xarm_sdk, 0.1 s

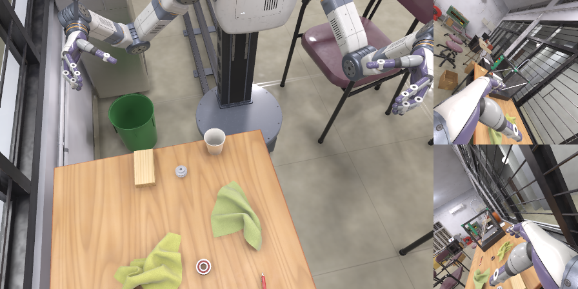R 348 -519 1043, 75 62 -24, 66 -72 20, 96, tips 15 -12 123, 21 106 124, 4 106 125, -13 107 122, -28 104 102. L 634 122 1145, 4 -99 -10, -100 -3 -7, 96, tips 15 12 123, 21 -106 124, 4 -106 125, -13 -107 122, -28 -104 102. Base. Camera 1059 -343 1712, -52 11 -85, 21 98 -1
right.set_servo_cartesian([347.8, -518.6, 1043.2, 141.1, -71.8, 80.1])
right.set_gripper_position(850)
right.move_thumb(14.9, -12.0, 123.1)
right.move_index(21.1, 105.6, 124.2)
right.move_middle(3.9, 106.3, 125.3)
right.move_ring(-12.6, 106.7, 121.6)
right.move_little(-28.2, 104.3, 102.2)
left.set_servo_cartesian([633.5, 122.1, 1144.9, -143.5, -82.9, -124.5])
left.set_gripper_position(850)
left.move_thumb(15.0, 12.0, 123.1)
left.move_index(21.1, -105.6, 124.2)
left.move_middle(4.0, -106.2, 125.3)
left.move_ring(-12.6, -106.9, 121.5)
left.move_little(-28.1, -104.4, 102.2)
base.move(0.0, 0.0, 0.0)

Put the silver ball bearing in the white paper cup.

right.set_servo_cartesian([349.5, -518.6, 1042.4, 141.4, -71.8, 79.7])
left.set_servo_cartesian([635.5, 122.1, 1143.5, -144.5, -83.0, -123.5])
base.move(-0.4, 0.0, 0.0)
